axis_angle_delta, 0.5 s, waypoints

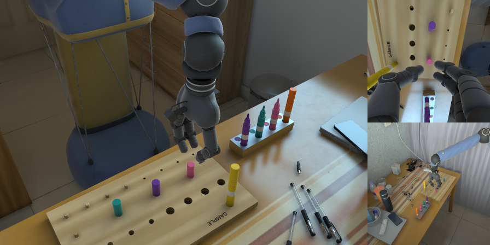R 881 -116 111, -5 -1 -100, -100 -4 5, 23, tips 0 -23 176, 15 23 178, -15 22 178. Base. Camera 1369 -462 686, -65 42 -64, 54 84 0

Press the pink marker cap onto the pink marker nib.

position: 0.0 -0.7 -2.1; rotation: -0.56 0.08 0.82 0.1; gripper: 2.4; thumb: 0.0 -0.1 0.0; index: 0.0 0.1 0.0; middle: 0.0 0.0 0.0
base: 0.0 0.0 0.0
